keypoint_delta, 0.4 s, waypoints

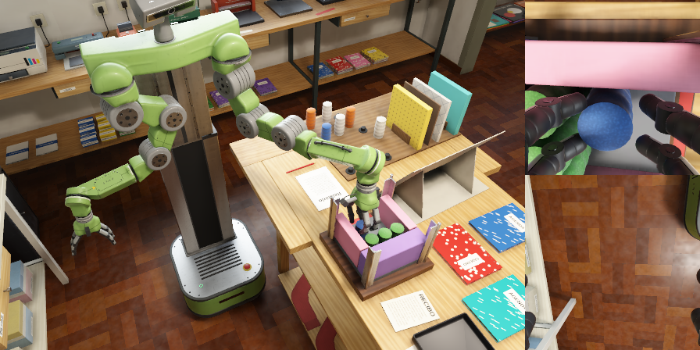R -738 1264 927, -11 99 -8, 91 14 40, 126, tips 18 -74 147, 18 74 147, -18 74 147, -18 -74 147. L 270 1059 825, 1 99 -14, -39 13 91, 40, tips 19 28 147, 18 -28 146, -18 -29 147, -18 28 147. Base. Camera 2070, -4 70 71, 100 6 0

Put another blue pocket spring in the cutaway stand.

R500500500500500500500500500t500500500i500500500m500500500r500500500 L499494500498501506503499494t500505500i500495500m500495500r500506500 B500500500
